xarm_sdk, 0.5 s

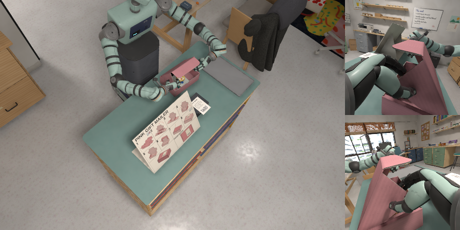R 582 -93 951, -57 62 -54, 66 74 14, 40, tips 14 10 104, 18 63 105, 3 63 105. L 585 95 952, -59 -60 -55, -64 76 -14, 42, tips 14 -8 104, 18 -63 106, 4 -63 105. Base. Camera 1217 -752 2239, -31 34 -89, 66 75 5
right.set_servo_cartesian([582.5, -93.2, 950.9, 165.2, -56.0, 150.3])
right.set_gripper_position(424)
right.move_thumb(14.0, 10.3, 103.9)
right.move_index(18.4, 62.8, 105.1)
right.move_middle(3.3, 63.4, 105.4)
left.set_servo_cartesian([584.8, 95.5, 952.0, -165.9, -55.4, -151.4])
left.set_gripper_position(443)
left.move_thumb(13.8, -8.3, 103.6)
left.move_index(17.7, -62.8, 105.7)
left.move_middle(4.0, -63.0, 105.3)
base.move(0.0, 0.0, 0.0)

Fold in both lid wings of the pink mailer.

right.set_servo_cartesian([592.2, -93.8, 954.3, 165.3, -56.0, 150.3])
right.set_gripper_position(372)
right.move_thumb(13.0, 15.3, 104.9)
right.move_index(18.4, 63.2, 105.1)
right.move_middle(3.3, 63.4, 105.5)
left.set_servo_cartesian([594.5, 94.8, 955.5, -165.9, -55.4, -151.4])
left.set_gripper_position(367)
left.move_thumb(12.1, -16.4, 104.4)
left.move_index(17.6, -63.2, 105.8)
left.move_middle(4.2, -63.7, 105.6)
base.move(0.1, 0.1, 0.0)
